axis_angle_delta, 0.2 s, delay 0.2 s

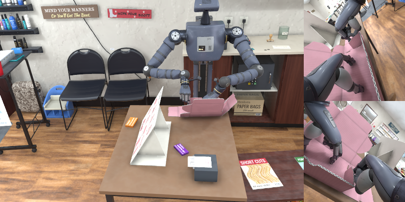R 505 -138 845, 31 1 -95, 95 4 31, 0, tips 21 44 80, 17 49 125, 6 43 75, -10 40 67, -22 38 60. L 517 -3 817, 1 0 -100, -29 96 0, 79, tips 15 0 125, 23 -96 126, 6 -92 125, -10 -41 64, -21 -40 58. Base. Camera 2164 -157 1828, -86 -12 -49, -10 99 -6

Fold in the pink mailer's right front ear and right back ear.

right position: -1.5 3.4 -1.2; rotation: -0.14 0.99 0.02 0.2; thumb: 0.1 0.1 0.0; index: 0.0 -0.1 -0.1; middle: 0.0 0.0 0.0; ring: 0.0 0.0 0.1; little: 0.0 0.0 0.0
left position: -0.2 0.4 -1.5; rotation: 0.17 0.95 -0.27 0.8; gripper: 8.3; thumb: 0.0 0.2 0.0; index: 0.0 0.0 0.0; middle: 0.1 -0.4 0.1; ring: 0.0 0.0 0.1; little: 0.0 0.0 0.1
base: 0.0 0.0 0.0
